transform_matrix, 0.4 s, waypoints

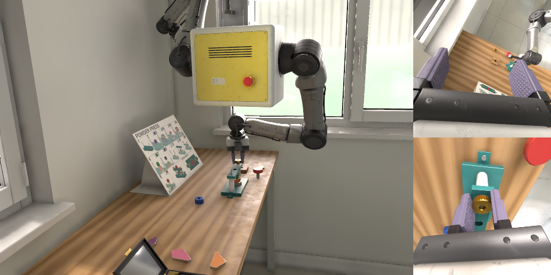R 185 73 107, 0 0 -100, 40 -92 0, 27. L 419 361 616, 33 -75 -57, -91 -40 0, 94. Base. Camera -1312 -434 620, 89 39 -25, 39 -92 -4
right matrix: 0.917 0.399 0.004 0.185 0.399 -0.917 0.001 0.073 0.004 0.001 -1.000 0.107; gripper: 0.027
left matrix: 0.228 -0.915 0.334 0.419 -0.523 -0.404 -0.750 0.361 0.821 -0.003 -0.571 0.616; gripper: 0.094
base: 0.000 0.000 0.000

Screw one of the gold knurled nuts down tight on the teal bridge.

right matrix: 0.870 -0.493 0.002 0.184 -0.493 -0.870 0.003 0.072 0.000 -0.003 -1.000 0.106; gripper: 0.018
left matrix: 0.228 -0.915 0.333 0.419 -0.523 -0.404 -0.750 0.361 0.821 -0.003 -0.571 0.615
